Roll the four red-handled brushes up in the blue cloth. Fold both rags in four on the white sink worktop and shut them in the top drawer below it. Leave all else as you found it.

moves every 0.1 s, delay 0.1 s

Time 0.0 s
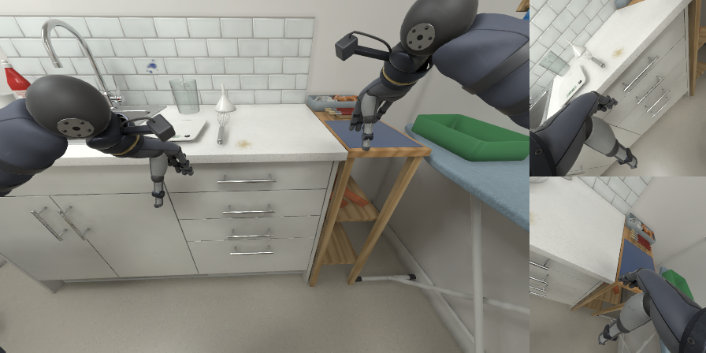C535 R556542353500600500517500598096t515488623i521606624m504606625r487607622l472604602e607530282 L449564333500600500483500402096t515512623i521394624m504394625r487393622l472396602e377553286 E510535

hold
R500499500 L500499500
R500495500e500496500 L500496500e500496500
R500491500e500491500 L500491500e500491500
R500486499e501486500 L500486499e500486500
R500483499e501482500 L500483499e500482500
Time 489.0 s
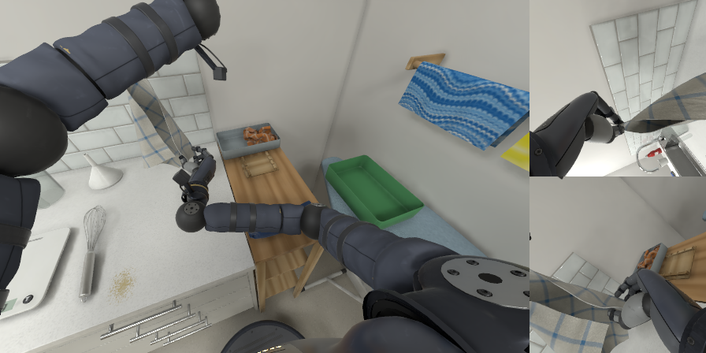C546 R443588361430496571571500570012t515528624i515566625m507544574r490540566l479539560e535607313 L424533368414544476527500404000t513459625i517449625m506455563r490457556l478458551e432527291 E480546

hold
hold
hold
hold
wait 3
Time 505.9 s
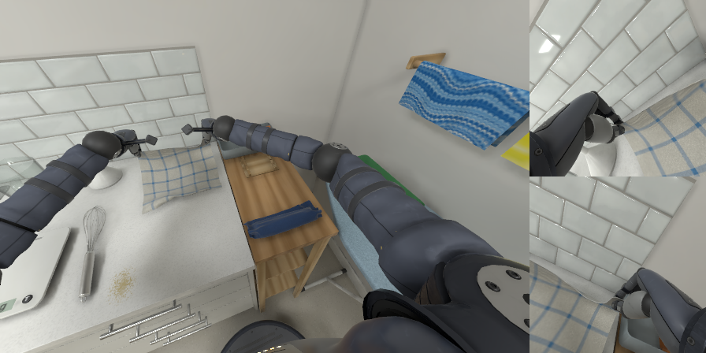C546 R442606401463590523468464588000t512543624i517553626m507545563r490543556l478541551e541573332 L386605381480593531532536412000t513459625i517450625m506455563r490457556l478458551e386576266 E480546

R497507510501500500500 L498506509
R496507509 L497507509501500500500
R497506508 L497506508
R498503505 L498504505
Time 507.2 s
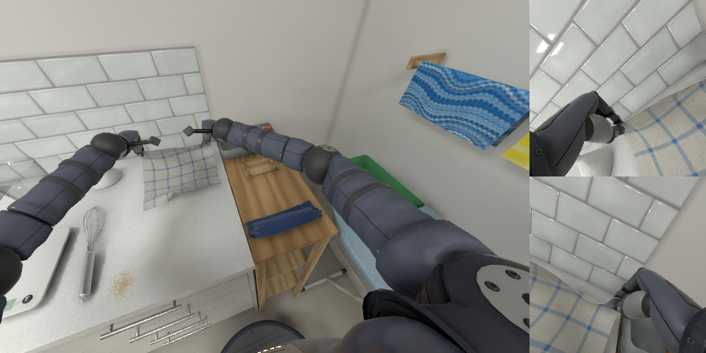C546 R440609406462589525468463587000t512543624i517553626m507545563r490543556l478541551e536574331 L385608386480593532531537413000t513459625i517450625m506455563r490457556l478458551e390576269 E480546

R503484489 L503486490500500499500
R503483490499501499500 L504486490
R504483489499501499500 L504486489500500499500
R504481488500500499500 L504485488
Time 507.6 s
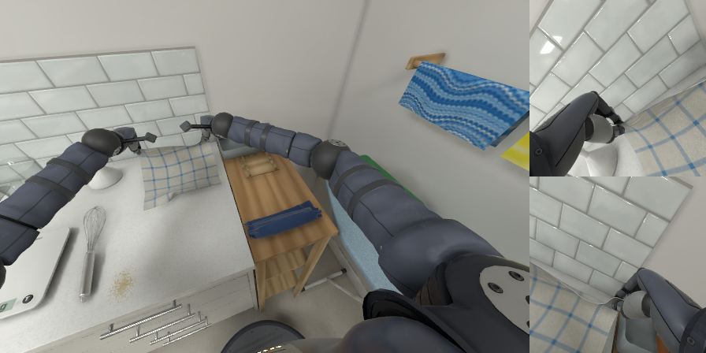C546 R442602402463590525469463588000t512543624i517553626m507545563r490543556l478541551e540571332 L386602382480593532532537413000t513459625i517450625m506455563r490457556l478458551e386575266 E480546

R505479487500500498500 L505483488500500499500e491492492
R505478485 L505482487
R505478485 L505481486
R505476485500500499500 L505481485500500499500
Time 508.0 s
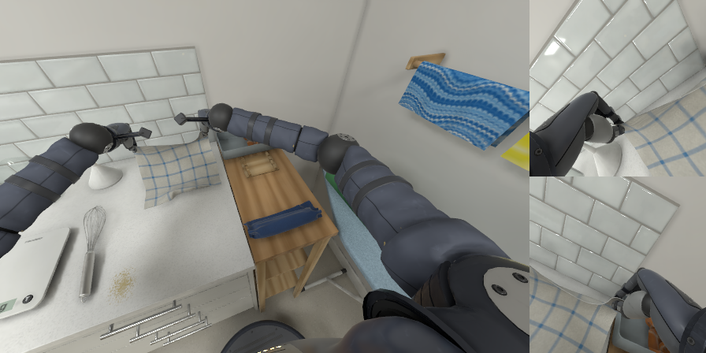C546 R444594396465590525468464588000t512543624i517553626m507545563r490543556l478541551e544568334 L388595377481593532532537413000t513459625i517450625m506455563r490457556l478458551e383573263 E480546

R505475484500501498500 L506481485500501498500
R506477483500501498500e508486502 L506482483
R506477482500500498500e508486502 L506482482500501498500
R506478481499500498500e505486502 L507483482500501497500
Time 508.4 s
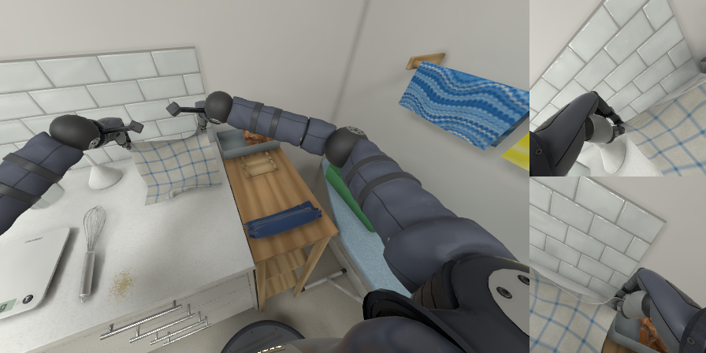C546 R446584389467591525469464588000t512543624i517553626m507545563r490543556l478541551e547563334 L390588370483593533532536413000t513459625i517450625m506455563r490457556l478458551e379571259 E480546

R506479482500501498500 L507484483
R506481483500501498500 L506485484500501498500
R506482484500501498500 L505487484500501498500
R505483485500500498500 L506488485500501498500
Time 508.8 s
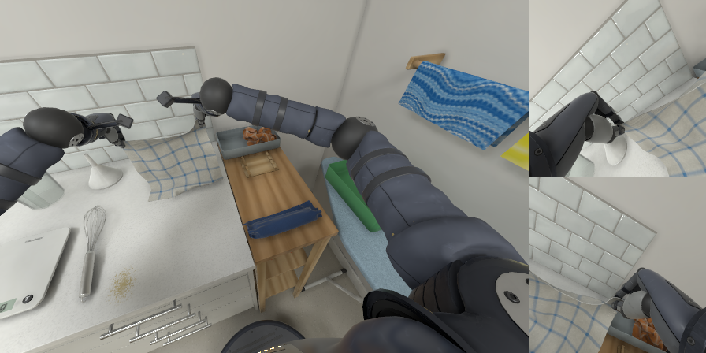C546 R449575382470592526468465588000t512543624i517553626m507545563r490543556l478541551e550558335 L393581363486593533532536412000t513459625i517450625m506455563r490457556l478458551e376568254 E480546

R504483486500500498500 L505488486500500498500
R505485487 L505489488500500498500
R504486488500501498500 L504490489500501498500
R504487489 L504490489
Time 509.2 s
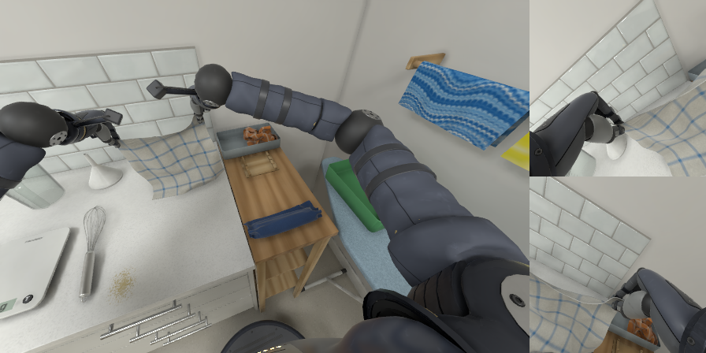C546 R452567375472592526468465588000t512543624i517553626m507545563r490543556l478541551e551554335 L396575356490594533532535412000t513459625i517450625m506455563r490457556l478458551e373567250 E480546

R503489489 L504491490500501499500
R502493493499500499500 L502495494500500499500
L501498498
hold
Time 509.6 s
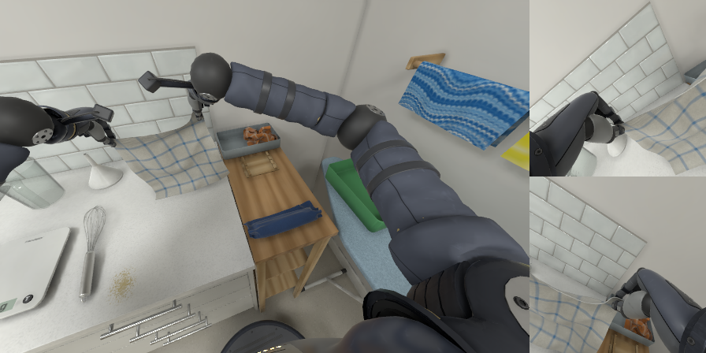C546 R453563371474593526468466589000t512543624i517553626m507545563r490543556l478541551e551552335 L397572353491594534532535412000t513459625i517450625m506455563r490457556l478458551e373566249 E480546

hold
L500500500
hold
hold
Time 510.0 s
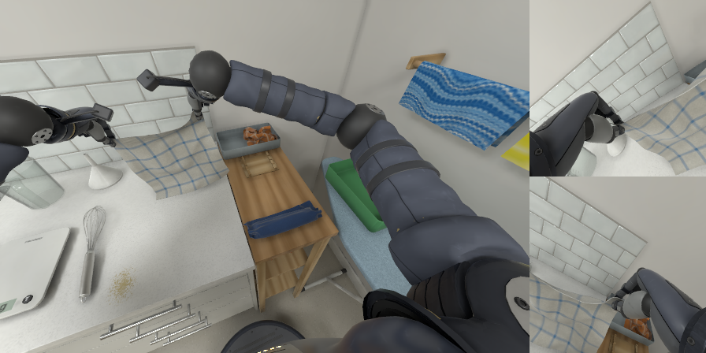C546 R453563371474593526468467589000t512543624i517553626m507545563r490543556l478541551e551552335 L397572353491594534532535412000t513459625i517450625m506455563r490457556l478458551e373566249 E480546

hold
hold
hold
hold
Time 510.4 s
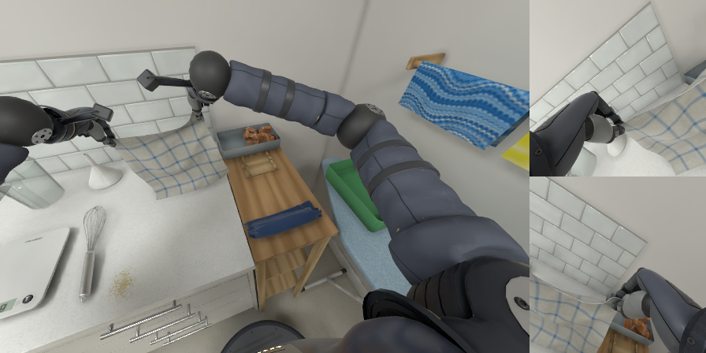C546 R453563371474593526468467589000t512543624i517553626m507545563r490543556l478541551e551552335 L397572353491594534532535412000t513459625i517450625m506455563r490457556l478458551e373566249 E480546

hold
hold
hold
hold
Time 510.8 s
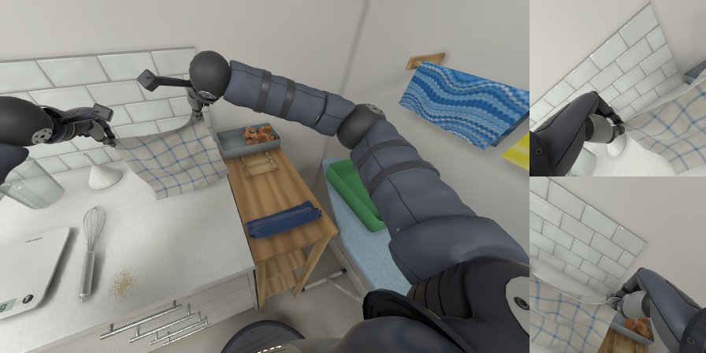C546 R453563371474593526468467589000t512543624i517553626m507545563r490543556l478541551e551552335 L397572353491594534532535412000t513459625i517450625m506455563r490457556l478458551e373566249 E480546

hold
hold
hold
hold
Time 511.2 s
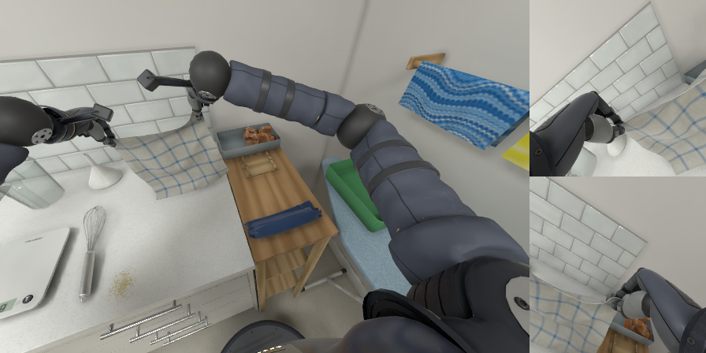C546 R453563371474593526468467589000t512543624i517553626m507545563r490543556l478541551e551552335 L397572353491594534532535412000t513459625i517450625m506455563r490457556l478458551e373566249 E480546

hold
hold
hold
hold
